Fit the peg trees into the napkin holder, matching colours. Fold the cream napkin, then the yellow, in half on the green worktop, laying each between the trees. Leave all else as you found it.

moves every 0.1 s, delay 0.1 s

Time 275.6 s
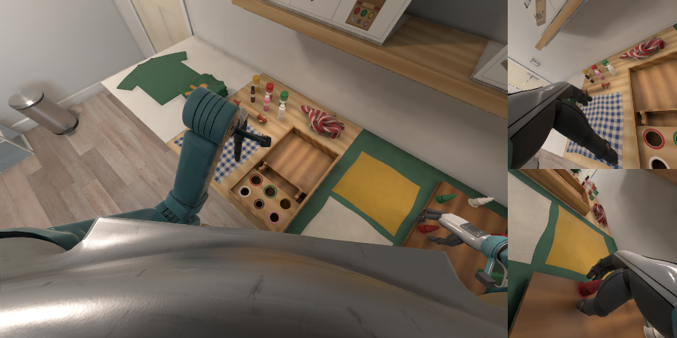C563 R645648272506600506477496597043t515518624i524576625m507576625e604587196 L492599325500600500491500400096t515512623i521394624m504394625e454605269

R500464500
R499456499
R497458496
R490471483500501501500
R481485468500502501500
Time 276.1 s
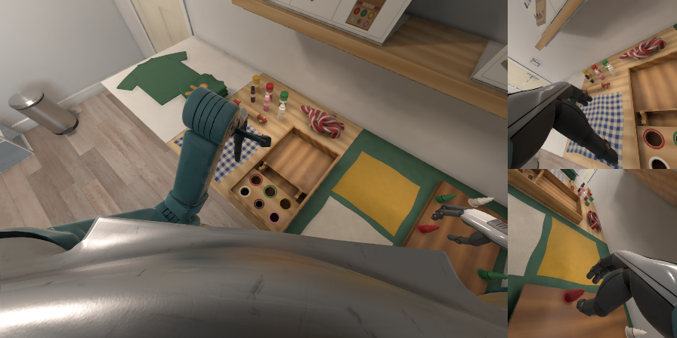C563 R644630270506600506477496597043t515518624i524576625m507576625e605581189 L492599325500600500491500400096t515512623i521394624m504394625e454605269

R476494458500504500500
R474498455500504500500
R474500455500504500500
R474500456500504500500e450498477
R474499455500504500500e447501484
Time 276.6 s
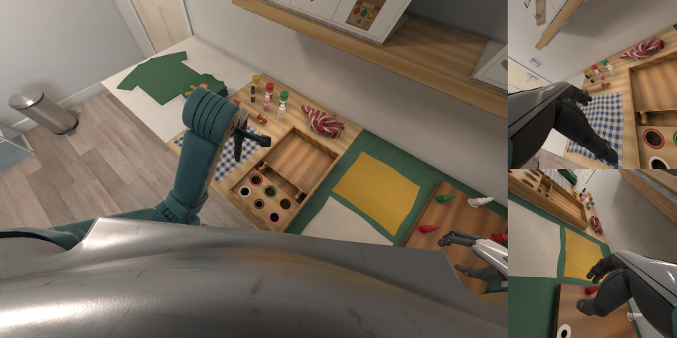C563 R631627248507600505484496599043t515518624i524576625m507576625e581578172 L492599325500600500491500400096t515512623i521394624m504394625e454605269

R473499455500504501500e448495486
R473500456500503501500e453485485
R474501456499503501500e460470480
R474500456499504500500e465457478
R474499456500504500500e464461485
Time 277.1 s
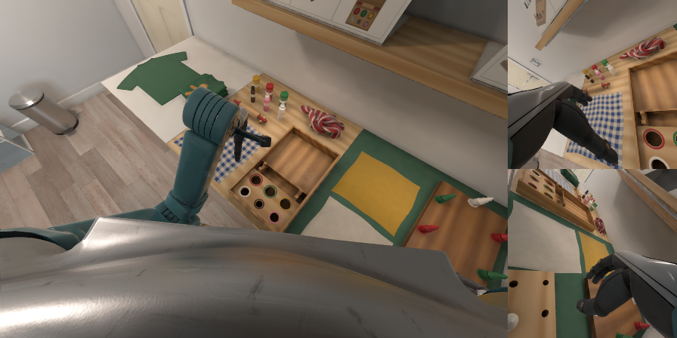C563 R617627224507600505490496599043t515518624i524576625m507576625e557567162 L492599326500600500491500400096t515512623i521394624m504394625e454605269

R477501459500504500500e462480497
R481505466500503500500e468494504
R487512478500502501500e482500504
R494516489e495500501
R498513496e502501500
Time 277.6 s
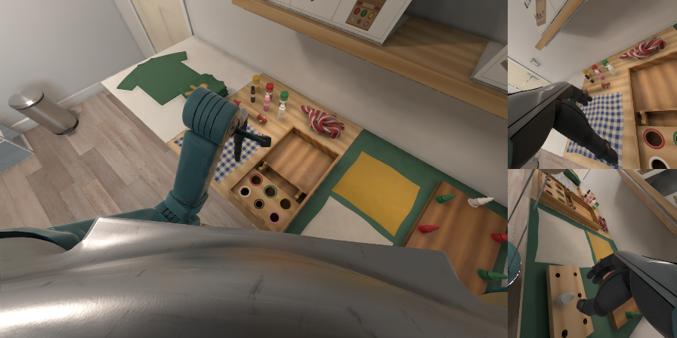C563 R607629206507600505496495600043t515518624i524576625m507576625e544562162 L492599325500600500491500400096t515512623i521394624m504394625e454605269

R500506499e502499499
hold
hold
hold
R500515500t500505500i500495500m500496500e505503500
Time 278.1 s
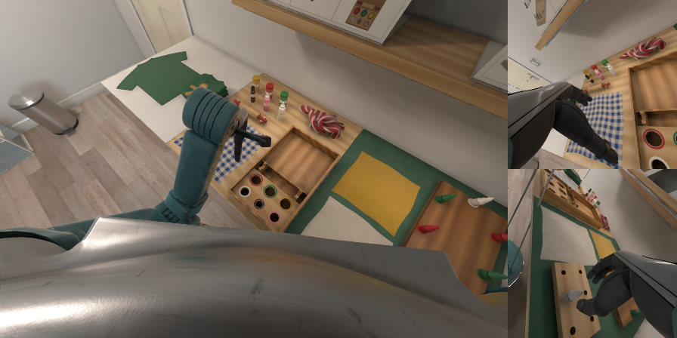C563 R607633206507600505496496600043t515518624i524576625m507576625e544562162 L492599326500600500491500400096t515512623i521394624m504394625e454605269

R501529501e510504499
R501530501i500495500m500496500e513503498
R500523500t500504500i500496500m500496500e512501498
R500519500t500501500i500499500m499500500e510500498
R500517500t500505499i499497499m499498499e509501499
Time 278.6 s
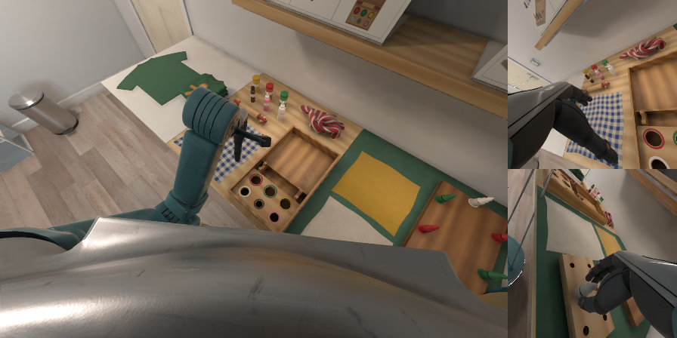C563 R607646206507600505496496600031t515524624i524569625m507571625e550563162 L492599326500600500491500400096t515512623i521394624m504394625e454605269

R500511499t500499500i499500500m500501500e505500499
Rt500502500i500498500m500498500
Rt500504500i500498500m500498500
Rt500500501i500500501m500500501
R500500500t499500500i500499500m500500501
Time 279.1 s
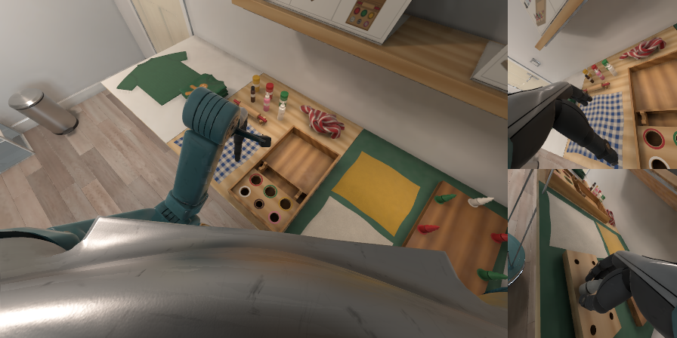C563 R607648206507600505496496600027t515526624i524567625m506570625e552563161 L492599326500600500491500400096t515512623i521394624m504394625e454605269

Rt499500500m500499500
Rt500505500i500494500m500495500
Rt500504500i500496500
Rt500504500i500495500m500496500
Rt500499500i500499500m500495500
Rt500501500i500499500m500499500
